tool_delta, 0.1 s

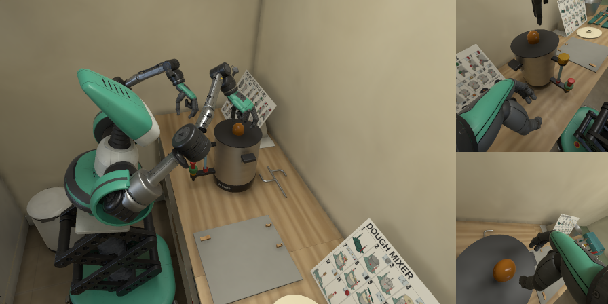R 103 684 1016, 0 100 -1, 90 -1 -43, 64, tips 15 7 124, 24 85 125, 6 86 125, -10 40 63, -21 39 57. L -152 765 1178, -19 90 -39, -98 -15 12, 37, tips 15 -20 124, 24 -73 125, 6 -73 125, -10 -40 66, -22 -39 60. Base. Camera 1034, 4 64 77, 100 -6 0

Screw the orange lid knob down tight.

R464532476500500500501t500499500i500500500m500500500r500500501l500500501 L500500500500500500501t500500500m500500500r500499499l500500500 B500500500
